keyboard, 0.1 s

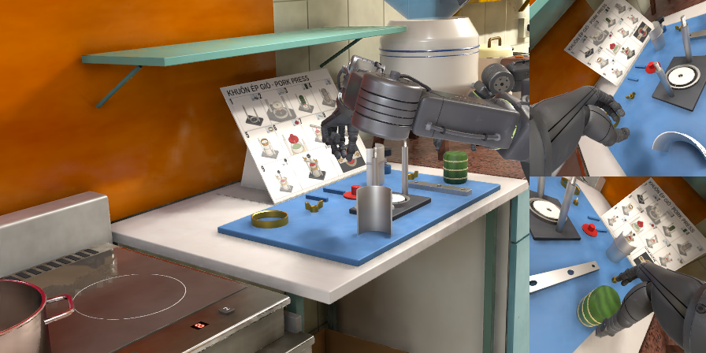R 482 422 1895, -2 100 1, -96 -2 28, 78, tips 13 -6 104, 20 84 106, 5 85 105, -8 34 55, -18 33 50. L 154 346 1528, 0 100 0, 43 0 -90, 19, tips 13 -24 104, 20 -55 105, 5 -55 105, -8 -34 56, -18 -33 50. Base. Camera 533, -1 24 97, 100 5 0

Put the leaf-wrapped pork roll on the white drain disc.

R> f8 s1 x8 thumb 0 4 0 index 0 -2 0 middle 0 -2 0 ring 0 0 -2 little 0 0 -1
